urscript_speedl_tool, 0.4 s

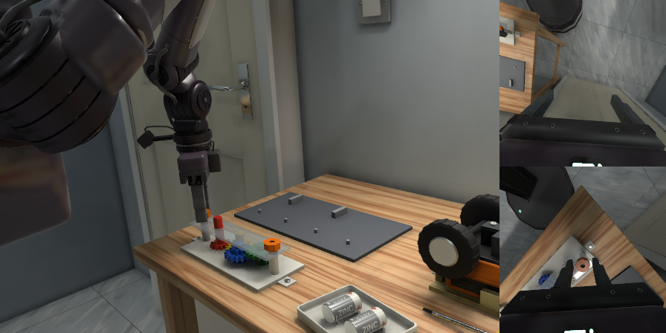R -118 314 825, 0 100 0, 2 0 100, 36. L -279 81 1152, 0 100 0, -76 0 65, 110. Base. Camera 373, -3 28 96, 100 9 0

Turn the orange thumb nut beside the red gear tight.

speedl(in_tool([0.002, -0.001, -0.001, 0.00, 0.00, -0.83]), a=5) # right
rq_move(207) # right
speedl(in_tool([0.000, 0.000, 0.000, 0.00, 0.00, 0.00]), a=5) # left
rq_move(0) # left
set_base([0.000, 0.000, 0.000])
